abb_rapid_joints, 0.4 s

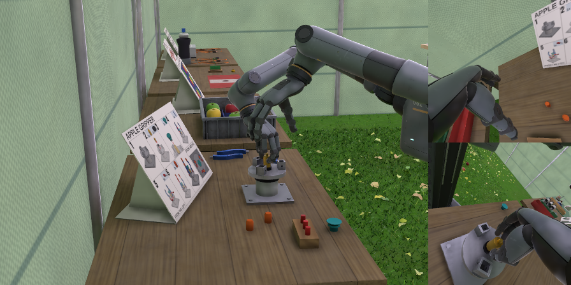R joints 107 93 -114 100 149 -74 -93, 474 -331 984, -1 3 -100, -21 98 3, 29, tips 17 24 124, 26 70 125, 6 70 125, -13 41 66. L joints 101 37 -64 74 -110 87 -123, 609 -54 1157, 0 0 -100, -100 0 0, 96, tips 17 13 122, 29 -106 123, 6 -107 125, -18 -107 121. Torso joints 624. Base. Camera 1218 1041 1510, -36 -88 -29, -92 39 -2
T_ROB_R: MoveAbsJ [106.9,93.5,-113.9,100.2,148.8,-74.1,-92.9], vmax, fine, tool0;
T_ROB_R: g_MoveTo 29.2;
T_ROB_R: Set_thumb [16.5,23.9,123.5];
T_ROB_R: Set_index [25.6,69.7,124.6];
T_ROB_R: Set_middle [5.6,69.6,124.6];
T_ROB_R: Set_ring [-13.1,40.6,66.3];
T_ROB_L: MoveAbsJ [101.3,37.3,-63.9,74.0,-109.6,87.2,-122.9], vmax, fine, tool0;
T_ROB_L: g_MoveTo 96.0;
T_ROB_L: Set_thumb [16.8,12.6,122.0];
T_ROB_L: Set_index [29.1,-106.0,123.5];
T_ROB_L: Set_middle [5.6,-106.9,124.6];
T_ROB_L: Set_ring [-18.0,-107.0,121.0];
Set_torso [624.3];
Set_base [0.0,0.0,0.0];

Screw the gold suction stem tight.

T_ROB_R: MoveAbsJ [104.2,77.6,-110.8,92.1,141.9,-97.6,-128.8], vmax, fine, tool0;
T_ROB_R: g_MoveTo 29.0;
T_ROB_R: Set_thumb [16.5,24.3,123.5];
T_ROB_R: Set_index [25.2,69.7,124.6];
T_ROB_R: Set_middle [5.6,69.7,124.5];
T_ROB_R: Set_ring [-13.4,40.6,65.5];
T_ROB_L: MoveAbsJ [101.2,37.4,-63.9,74.1,-109.5,87.2,-122.9], vmax, fine, tool0;
